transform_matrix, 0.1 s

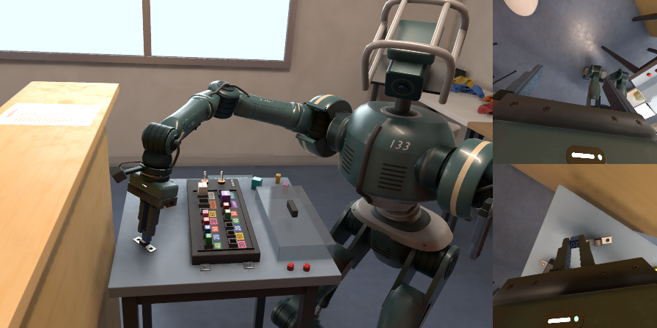R 629 -228 86, 21 3 -98, 17 -99 0, 16. L 392 408 261, 0 0 -100, 0 -100 0, 110. Base. Camera 1020 497 620, -62 -66 -41, -75 66 6
right matrix: 0.963 0.170 0.211 0.629 0.167 -0.985 0.035 -0.228 0.214 0.002 -0.977 0.086; gripper: 0.016
left matrix: 1.000 0.000 -0.001 0.392 0.000 -1.000 0.000 0.408 -0.001 0.000 -1.000 0.261; gripper: 0.110
base: 0.000 0.000 0.000

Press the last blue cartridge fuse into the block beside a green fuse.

right matrix: 0.978 0.014 0.208 0.584 0.013 -1.000 0.007 -0.220 0.208 -0.004 -0.978 0.103; gripper: 0.000
left matrix: 1.000 0.000 0.000 0.392 0.000 -1.000 0.000 0.408 0.000 0.000 -1.000 0.261
